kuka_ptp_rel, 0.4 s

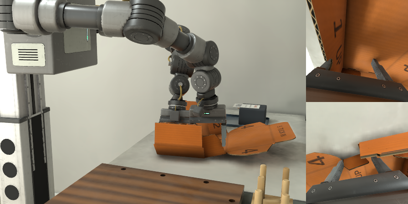R joints 89 5 -118 66 -57 9 66, 610 -71 61, 7 10 -99, -100 1 -7, 82. L joints 80 13 -111 91 -49 -5 75, 481 15 18, -2 -32 -95, 100 -1 -1, 91. Torso joints 775. Base. Camera 679 -1144 410, -23 95 -20, 97 23 0

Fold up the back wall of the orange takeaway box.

R: PTP_REL {A1 3.01, A2 2.38, A3 0.99, A4 9.22, A5 -2.46, A6 2.23, A7 5.60}
R: GRIP(80.3)
L: PTP_REL {A1 -0.02, A2 -0.28, A3 -0.69, A4 -0.43, A5 0.66, A6 0.21, A7 -0.03}
L: GRIP(92.1)
SET_torso({t1 3.0})
